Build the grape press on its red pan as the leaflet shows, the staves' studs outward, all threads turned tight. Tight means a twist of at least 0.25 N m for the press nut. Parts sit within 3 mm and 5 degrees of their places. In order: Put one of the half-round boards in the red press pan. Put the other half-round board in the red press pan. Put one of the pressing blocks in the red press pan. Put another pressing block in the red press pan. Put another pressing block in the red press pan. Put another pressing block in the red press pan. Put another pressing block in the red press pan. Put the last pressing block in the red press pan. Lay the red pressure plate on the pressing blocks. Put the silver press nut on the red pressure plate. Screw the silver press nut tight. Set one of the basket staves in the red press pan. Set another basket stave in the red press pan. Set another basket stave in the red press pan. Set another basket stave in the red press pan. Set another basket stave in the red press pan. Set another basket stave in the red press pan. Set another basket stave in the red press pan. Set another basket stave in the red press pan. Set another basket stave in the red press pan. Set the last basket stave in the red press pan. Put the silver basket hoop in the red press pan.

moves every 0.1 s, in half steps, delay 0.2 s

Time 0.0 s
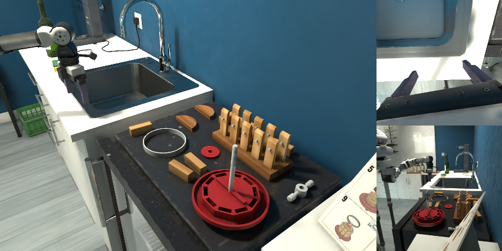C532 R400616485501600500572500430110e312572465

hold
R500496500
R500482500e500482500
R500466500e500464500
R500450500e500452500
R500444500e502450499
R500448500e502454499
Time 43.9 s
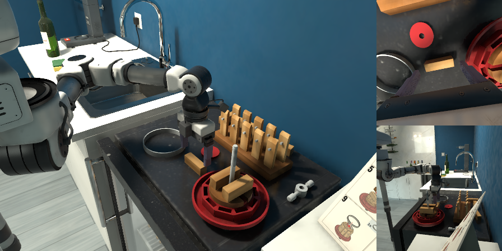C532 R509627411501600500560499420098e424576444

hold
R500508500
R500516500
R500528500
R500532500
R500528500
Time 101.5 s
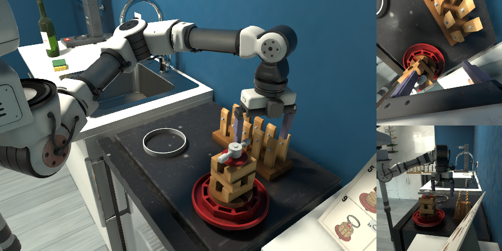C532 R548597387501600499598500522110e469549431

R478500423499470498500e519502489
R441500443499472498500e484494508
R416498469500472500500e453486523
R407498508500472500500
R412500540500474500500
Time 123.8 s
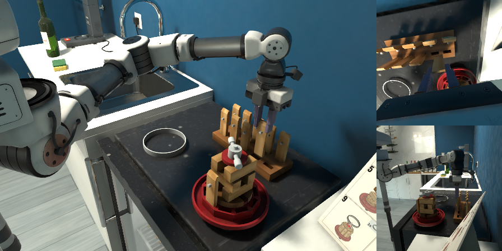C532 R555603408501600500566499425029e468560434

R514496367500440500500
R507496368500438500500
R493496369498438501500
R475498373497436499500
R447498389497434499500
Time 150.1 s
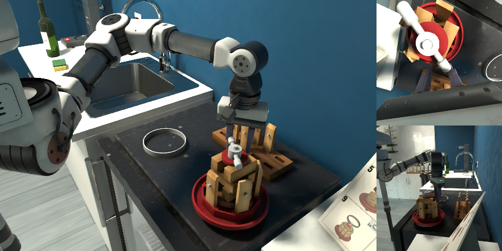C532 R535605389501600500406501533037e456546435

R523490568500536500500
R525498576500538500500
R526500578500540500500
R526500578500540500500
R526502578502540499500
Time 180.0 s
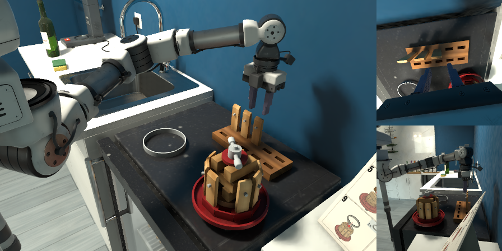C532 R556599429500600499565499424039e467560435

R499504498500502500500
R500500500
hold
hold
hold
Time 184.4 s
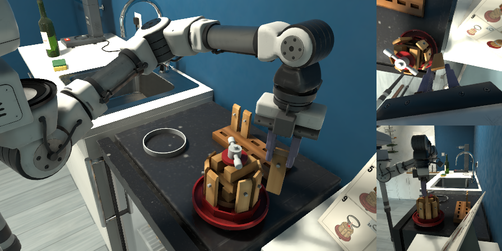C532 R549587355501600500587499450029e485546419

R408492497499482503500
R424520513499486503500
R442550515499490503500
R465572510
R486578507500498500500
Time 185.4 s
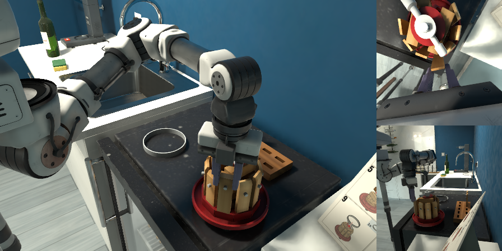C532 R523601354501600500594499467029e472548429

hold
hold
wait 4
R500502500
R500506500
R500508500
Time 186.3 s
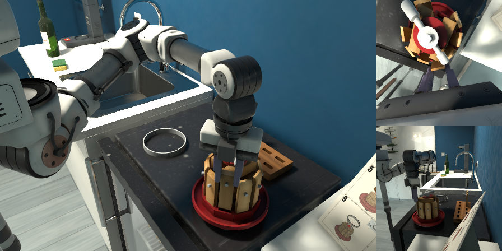C532 R524602357501600500594499467029e470549430

R500510500
R500510500
R500512500
R500512500
R500512500
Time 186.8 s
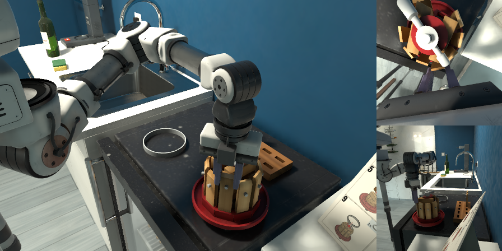C532 R524604357501600500594499467029e470550430

R500510500
R500510500
R500510500
R500512500
R500510500
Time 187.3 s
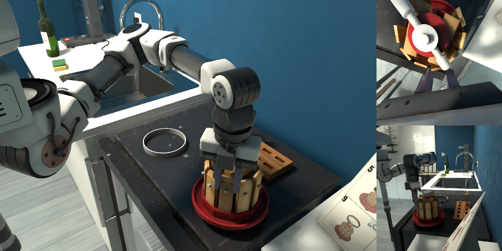C532 R524607357501600500594499467029e471551431

R500510500
R500506500500500500510
R500504500500500500505
hold
hold
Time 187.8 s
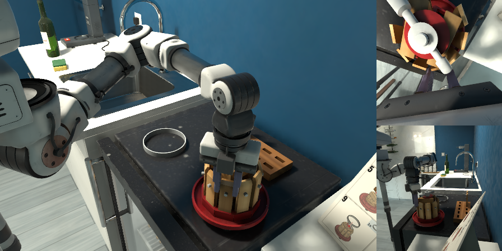C532 R524609357501600500594499467029e471552431

hold
hold
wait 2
R499486496
R497468491
R497444491
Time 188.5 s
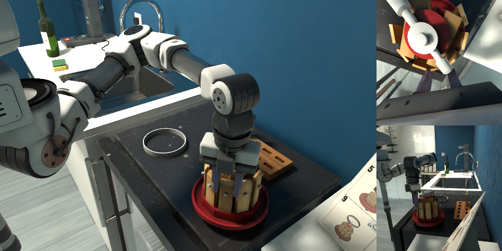C532 R524609357501600500594499467034e471552431

R499426496
R504408511500504500500
R509402531500508500505
R517414558500512500500
R524436583500516500500
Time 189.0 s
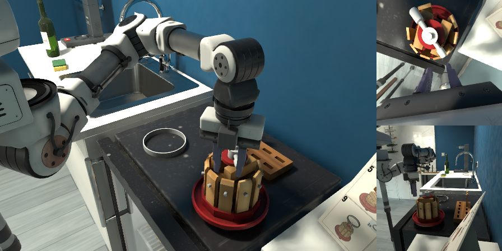C532 R524594356501600500594499466034e470546429

R529468602500520500500
R531496610500524500500e462520524
R532518612501524502500e461512521
R532526612500522500500e468514516
R531530610502522499500e471512513
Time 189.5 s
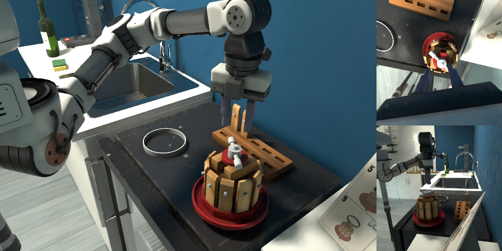C532 R531581380501600499587499450039e462547433

R533532609502524499500e476504509
R533530609502524499500e484508508
R533530609502522499500
R531532610500522500500
R531532610500522500500
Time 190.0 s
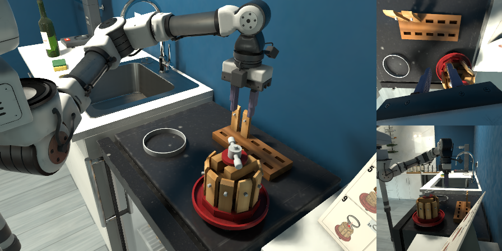C532 R539588408501600499575499434039e455549437

R533532607502522499500
R531532602502522499500
R526536584502518499500
R520540561502514499500
R512536532
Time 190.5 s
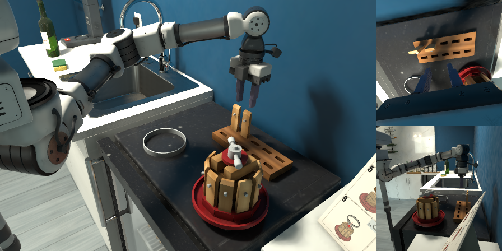C532 R547596435500600499561499421039e457556438

R506528511
R503514501
hold
hold
hold
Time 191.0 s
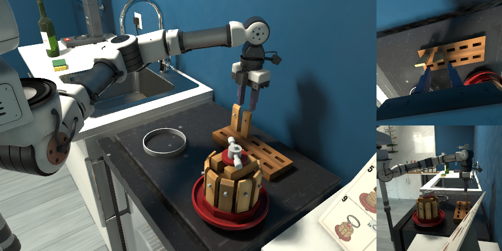C532 R549603441501600500557500418039e459560438

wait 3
R500512500
R500524500
R500540500
R500544500499502498500
R499538498
R500524500500500500500
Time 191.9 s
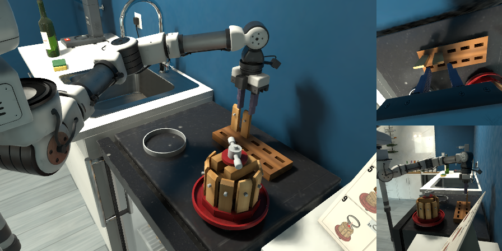C532 R549608441501600500558500418039e459562438

R500512500
hold
hold
R500500500500500500479
hold
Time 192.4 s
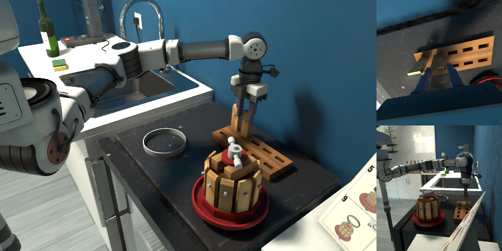C532 R549613441501600500557500418039e458565439

hold
hold
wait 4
R500484500
R500470500
R500462500500496500500
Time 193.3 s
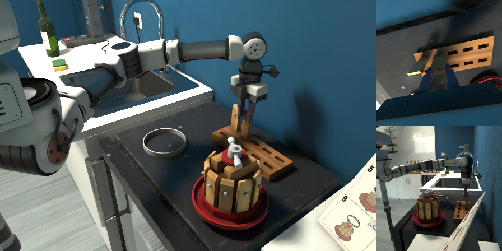C532 R549614441501600500557499418029e458565439

R500462500500488500500
R500466494500472500500
R501472485500456500500
R501478472500436500500
R502484459500424500500
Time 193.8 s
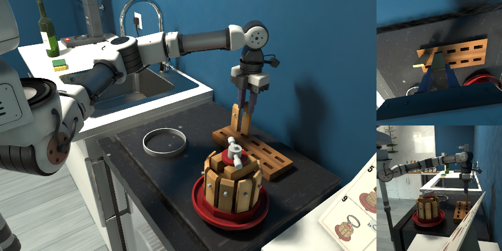C532 R549606441501600500562499421029e459561438

R502488448500416500500
R503492444500412500500
R502494442500410500500
R502494442500412500500
R502492442500412500500
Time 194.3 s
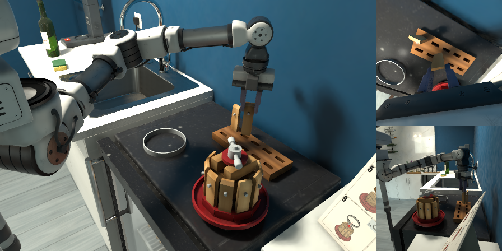C532 R549601430501600500598499479029e459556437

R502492442497412499500
R502492442497410499500
R500494441500410500500
R502494442500410500500
R502494442500412500500
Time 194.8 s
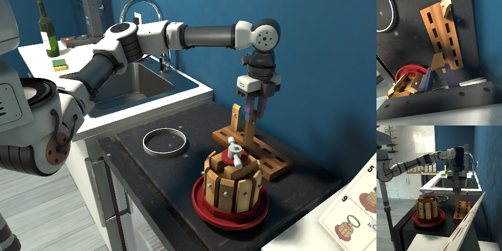C532 R550599415501600500584499554029e461551435

R502494442498412501500
R502492442500412500500
R502492442500412500500e519492489
R502494446500414500500e520502491
R502500452500420500500e516496490
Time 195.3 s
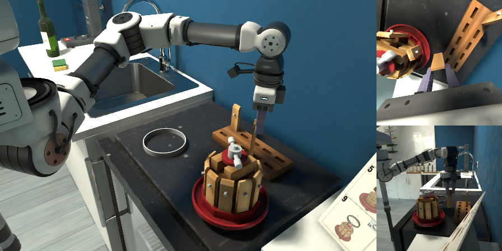C532 R550598400501600500522500598029e465544431

R501504461500430500500e514500493
R501510472500442500500e513520502
R498518482500454500500e508522505
R486520486500468500500
R474516482500480500500
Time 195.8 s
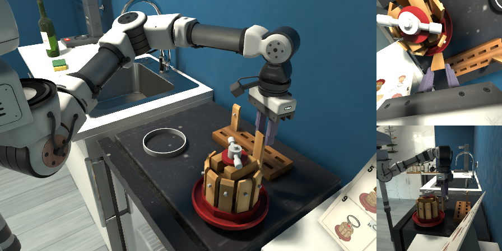C532 R550598389501600500458500591029e469545429

R470510481
R477504483
R487502492
hold
R500500500
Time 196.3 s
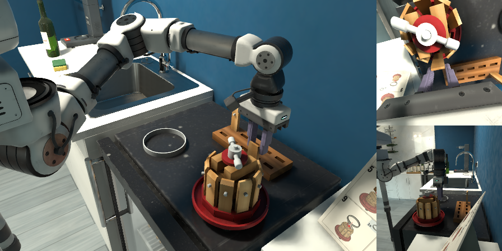C532 R545602384501600500443500582029e467546431

hold
hold
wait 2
R500502500
R500506500500498500500
R500508500
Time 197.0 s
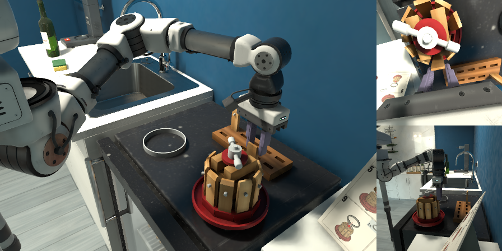C532 R545602384501600500444500583029e467546431

R500510500
R500510500
R500512500
R500512500
R500512500
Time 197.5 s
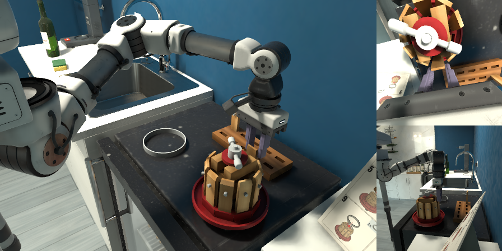C532 R545604384501600500443500582029e467547431

R500510500
R500510500
R500510500
R500512500
R500510500
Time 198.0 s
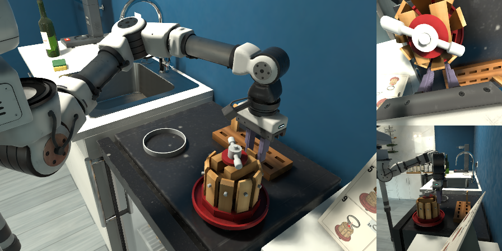C532 R545607384501600500443500582029e467548432

R500508500
R500506500500500500510
R500504500500500500505
hold
hold
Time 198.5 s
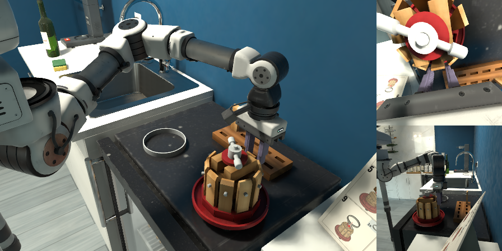C532 R545609384501600500443500582029e467549432

hold
hold
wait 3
R505486502
R509470507
R510458511
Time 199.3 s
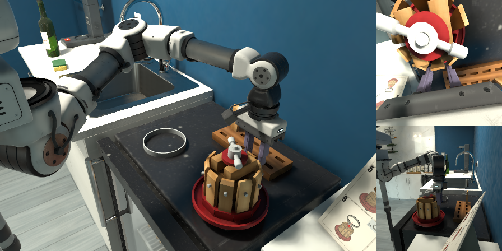C532 R545609384501600500443500582034e467549432

R505456519500500500505
R501464549
R495478580
R491490605
R491496616
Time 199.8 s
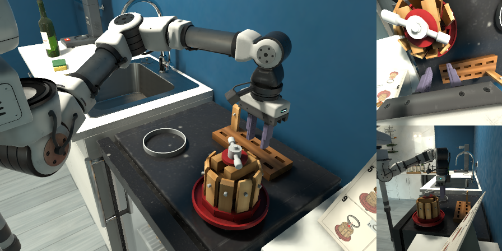C532 R546599391501600500443500582039e465545431

R490498619
R490498619
R491498620
R491498620
R491498616
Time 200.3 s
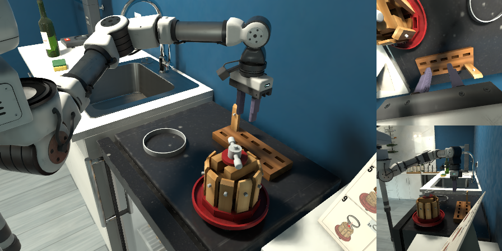C532 R544598418501600500443501582039e455548436

R493500609
R493510592
R495522568
R497526537
R499524515
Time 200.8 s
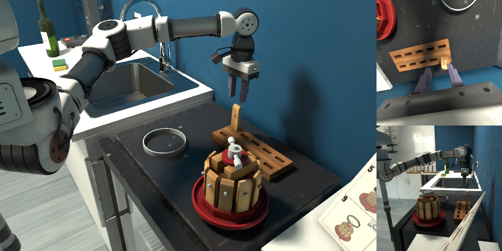C532 R542599448501600500443501582039e452551438

R501516502
hold
hold
hold
hold
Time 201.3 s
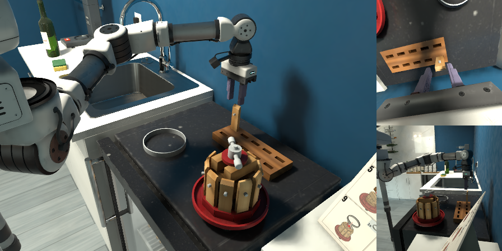C532 R542603451501600500443500582039e452553439

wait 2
R500510500
R500524500
R500538500
R501544502
R501538502
R500526500
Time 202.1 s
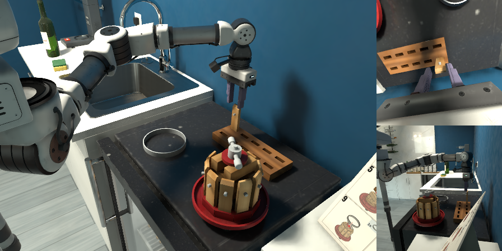C532 R542607451501600500443500582039e452555439

hold
hold
R500500500
R500500500500500500479
hold
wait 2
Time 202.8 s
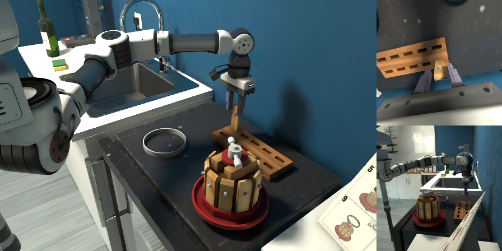C532 R542613452501600500443500582039e452558440

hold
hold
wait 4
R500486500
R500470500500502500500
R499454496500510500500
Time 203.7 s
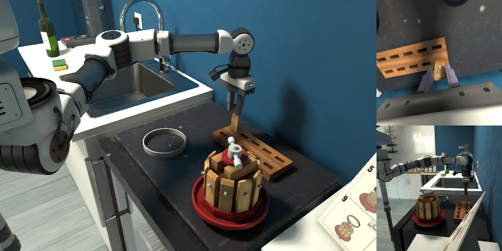C532 R542613452501600500443500582029e452558440

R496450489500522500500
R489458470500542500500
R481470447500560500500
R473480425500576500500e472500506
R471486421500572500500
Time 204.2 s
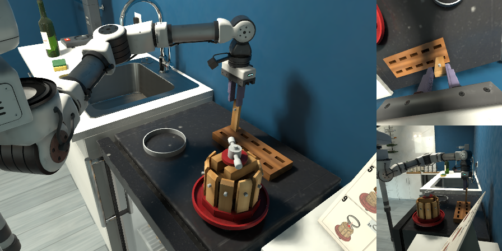C532 R541603449501600500456500590026e451553439

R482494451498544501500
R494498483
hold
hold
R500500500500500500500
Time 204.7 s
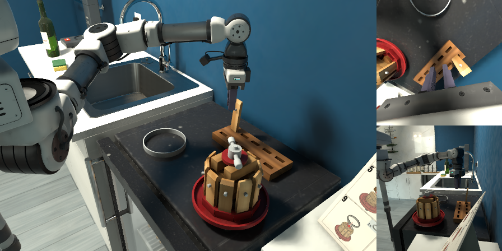C532 R536600435501600500500500600018e445553440

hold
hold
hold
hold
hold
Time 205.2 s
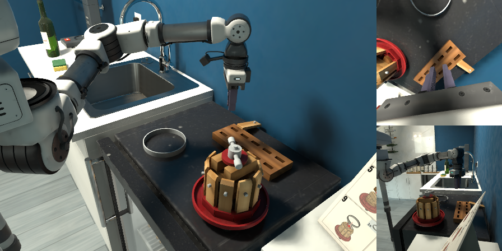C532 R536600435501600500500500600018e446553440

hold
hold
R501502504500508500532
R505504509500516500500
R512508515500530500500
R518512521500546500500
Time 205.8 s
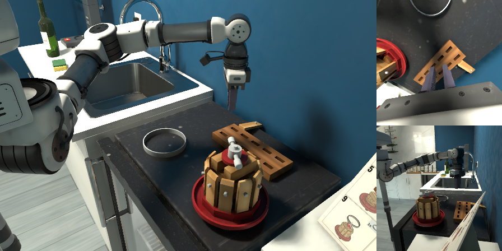C532 R536600435501600500502500600018e446554440

R525516529500562500500
R530520536500574500500
R533522539502582499500
R532522542502584499500
R531522540503586501500
